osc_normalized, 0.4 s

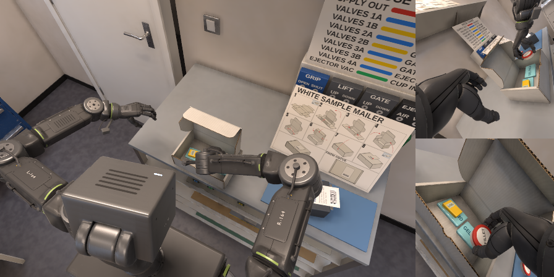R 464 77 934, -1 -1 -100, 98 19 -1, 41, tips 13 12 104, 18 65 105, 3 66 105, -11 59 102, -23 61 92. L 475 366 1024, 28 -32 -90, -60 68 -43, 58, tips 13 -4 105, 18 -75 105, 3 -75 105, -11 -75 102, -23 -76 91. Base. Camera 49 -161 1838, 47 28 -84, 45 -89 -5

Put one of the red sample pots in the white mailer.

[0.170, 0.173, -0.367, 0.000, 0.000, 0.000, 0.34, 0.000, 0.000, 0.000, 0.000, 0.000, 0.000, 0.000, 0.000, 0.000, 0.000, 0.000, 0.000, 0.000, 0.000, 0.000, 0.000, 0.000, 0.000, 0.000, 0.000, 0.000, -0.43, 0.000, 0.000, 0.000, 0.000, 0.000, 0.000, 0.000, 0.000, 0.000, 0.000, 0.000, 0.000, 0.000, 0.000, 0.000, 0.000, 0.000, 0.000]
